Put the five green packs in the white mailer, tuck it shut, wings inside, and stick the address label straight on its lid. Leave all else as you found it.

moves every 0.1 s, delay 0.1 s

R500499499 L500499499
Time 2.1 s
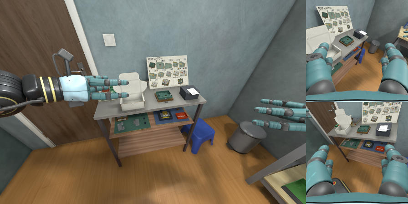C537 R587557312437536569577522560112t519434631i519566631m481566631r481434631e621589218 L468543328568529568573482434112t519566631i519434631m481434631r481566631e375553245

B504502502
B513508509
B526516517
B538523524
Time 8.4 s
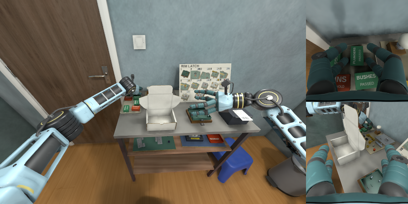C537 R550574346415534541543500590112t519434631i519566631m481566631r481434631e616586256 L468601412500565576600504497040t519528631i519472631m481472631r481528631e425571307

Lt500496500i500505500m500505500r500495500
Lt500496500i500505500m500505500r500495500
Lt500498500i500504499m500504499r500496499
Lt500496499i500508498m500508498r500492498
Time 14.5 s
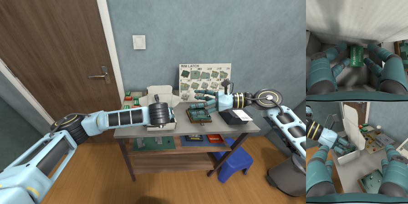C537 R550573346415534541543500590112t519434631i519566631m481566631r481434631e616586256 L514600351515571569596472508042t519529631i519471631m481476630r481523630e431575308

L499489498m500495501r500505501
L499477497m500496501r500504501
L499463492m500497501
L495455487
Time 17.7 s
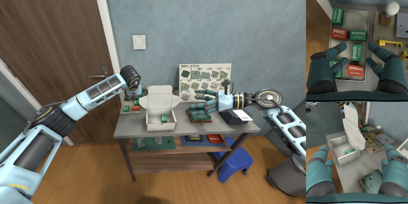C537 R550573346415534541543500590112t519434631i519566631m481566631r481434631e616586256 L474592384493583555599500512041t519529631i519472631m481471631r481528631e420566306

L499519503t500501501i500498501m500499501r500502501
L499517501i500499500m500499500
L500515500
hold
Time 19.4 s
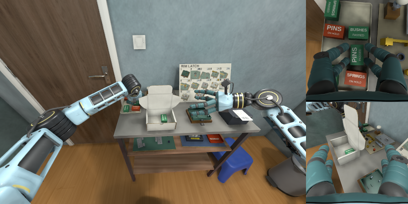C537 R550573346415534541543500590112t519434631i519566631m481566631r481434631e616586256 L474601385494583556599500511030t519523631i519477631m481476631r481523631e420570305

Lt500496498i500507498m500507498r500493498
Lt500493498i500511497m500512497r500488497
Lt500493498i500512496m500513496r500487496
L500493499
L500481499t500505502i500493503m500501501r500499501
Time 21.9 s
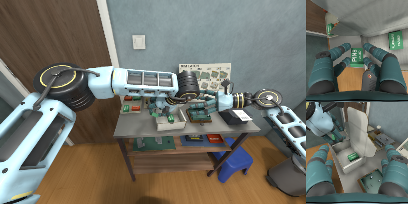C537 R550573346415534541543500590112t519434631i519566631m481566631r481434631e616586256 L506584344462581545589545495025t519521631i519480631m481478631r481522631e451533305

hold
Lm500508498
L502500499502499499500
L506499500505496497500r500491498e507493496
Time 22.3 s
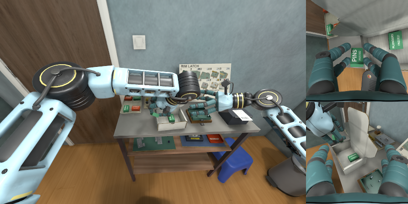C537 R550574346415534541543500590112t519434631i519566631m481566631r481434631e616586256 L506584344463581545590544495025t519521631i519480631m481478631r481522631e452532305

L511498500509493494500e512490494
L515497500513491492500
L518497500515490491500m500509498
L519497501516489490500
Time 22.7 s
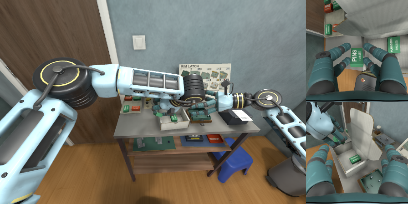C537 R550574346415534541543500590112t519434631i519566631m481566631r481434631e616586256 L511584345464578551592538507025t519521631i519480631m481478631r481522631e455530303

L518501502516489490500r500491497
L516508504515490491500
L511518508511493494500r500490497
L505528512506496496500m500510497
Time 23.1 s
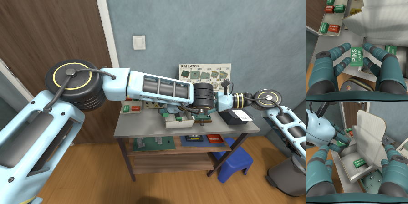C537 R550574346415534541543500590112t519434631i519566631m481566631r481434631e616586256 L517585346465571561594524526025t519521631i519480631m481478631r481521631e461531302

L501533511
L498530507501500499500m500511497
L499527504
L499521501m500501500r500502501
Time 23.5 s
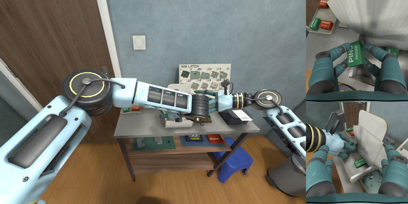C537 R550574346415534541543500590112t519434631i519566631m481566631r481434631e616586256 L518596350465570562593521529027t519521631i519478631m481484630r481514629e464536303

L500515499m500497501r500507502
Li500508498m500495501
Li500510498m500495501
Li500512498r500503501
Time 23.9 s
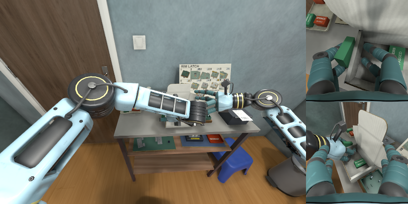C537 R550574346415534541543500590112t519434631i519566631m481566631r481434631e616586256 L518600350465570563593521529033t519521631i519472632m481482630r481519631e465539304

Li500513498
Li500514497
L501500499t500497501i500500499m500495501r500498501
Lm500495501
Lt500496501m500495501
Lt500495500m500496500r501499500
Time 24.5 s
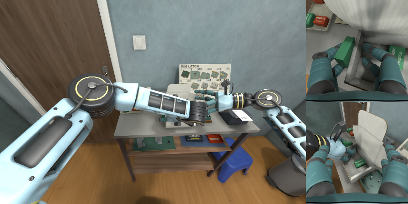C537 R550574346415534541543500590112t519434631i519566631m481566631r481434631e616586256 L518601350465570563594520529032t519519632i519471632m481477631r481519632e465539304

Lt500494499i500504500m500496500r501500500
Lt500495499m500496500r501501500
Li499503499m500496500r501501500
Li499502499m500496500r501501500
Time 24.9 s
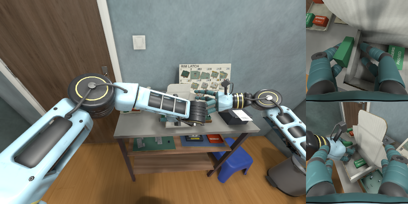C537 R550574346415534541543500590112t519434631i519566631m481566631r481434631e616586256 L518601350466570563594520529027t519513631i519470632m481473632r481518632e465539304

Lt500499500i499502499m500496500r501500500
Li499502500m500496500r501500500
Li499502500m500496500r501500500
Li499502500m500496500r501499500
Li498502500m500496500r501499500
Li498502500r501499500
L495499499i498502500r501500500
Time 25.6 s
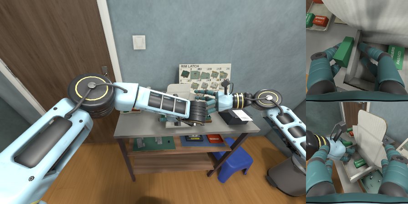C537 R550574346415534541543500590112t519434631i519566631m481566631r481434631e616586256 L518601350466570563594521528026t519511631i519469632m481465632r481518632e465539304

L487498498i498502500r501500500
L476498498i498502500r501500500
L467499497i500500499
L461499497
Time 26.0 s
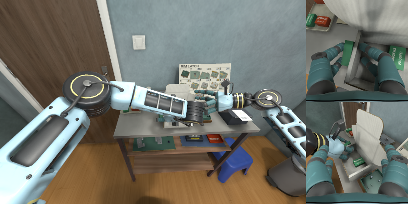C537 R550574346415534541543500590112t519434631i519566631m481566631r481434631e616586256 L514600350466570563594521528026t519511631i519470632m481464632r481518632e461538305

L459499496t500499499
L460499496t500498499
L464499496
L472499497t500498499
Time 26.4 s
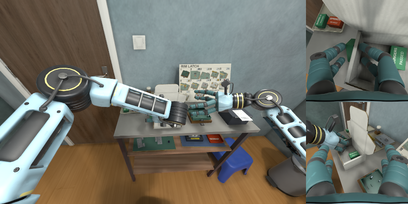C537 R550574346415534541543500590112t519434631i519566631m481566631r481434631e616586256 L501600349466570563594520528026t519511631i519469631m481464632r481518632e448534306

hold
Lt500499500
Lt500500501
Lt500501502
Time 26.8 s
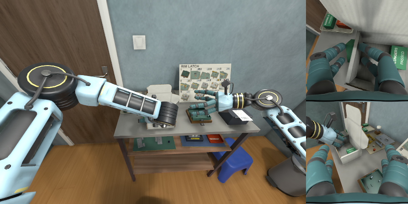C537 R550574346415534541543500590112t519434631i519566631m481566631r481434631e616586256 L494600348466570563594521528025t519510630i519469631m481464632r481518632e442533306

Lt500502502
Lt500501500
L499499500t500499499
L498497499t500501499i500498500m500498500r500502500
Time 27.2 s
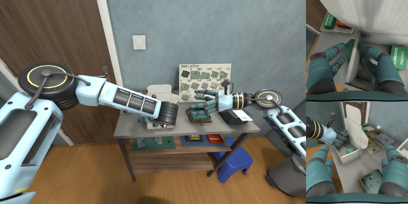C537 R550574346415534541543500590112t519434631i519566631m481566631r481434631e616586256 L494600348465570563594521528027t519512632i519469631m481464632r481518632e442533306

L496496499t500503499i500496500m500496500r500504500
L495497498t500511500i500492500m500492500r500511500
Lt500521500i500489500m500489500r500515499
L498499499t500518500i500494500m500494500r500512499
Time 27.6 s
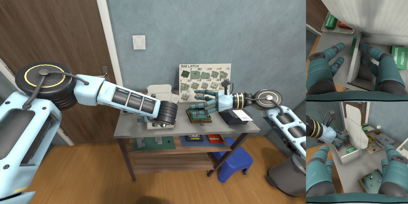C537 R550574346415534541543500590112t519434631i519566631m481566631r481434631e616586256 L493599348466570563594521528033t519515631i519466631m481460632r481522632e441533305

Li500501500m500500499r500507499
Li500506500m500506500
Li500507500m500509500
Lm500510500
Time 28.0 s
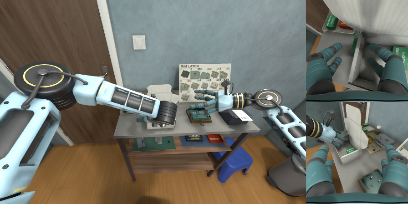C537 R550574346415534541543500590112t519434631i519566631m481566631r481434631e616586256 L493599348465570563594521528055t519533631i519462631m481457631r481533631e441533305

hold
L500499499500501499500
L501499500499504495500
L502498500497508491500
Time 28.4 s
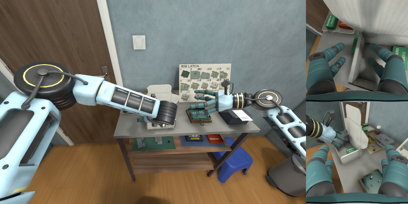C537 R550574346415534541543500590112t519434631i519566631m481566631r481434631e616586256 L493599348466570563594521528051t519533631i519466631m481466631r481534631e441533305

L503498500496511487500
L504497501496513485500
L505497501496513485500
L507498501497511487500
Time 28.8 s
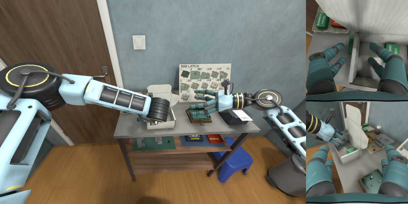C537 R550574346415534541543500590112t519434631i519566631m481566631r481434631e616586256 L495599348483576563598509516050t519533631i519467631m481466631r481534631e432533305

L512499501498507491500
L517499501
L520499501
L520499501e520499504
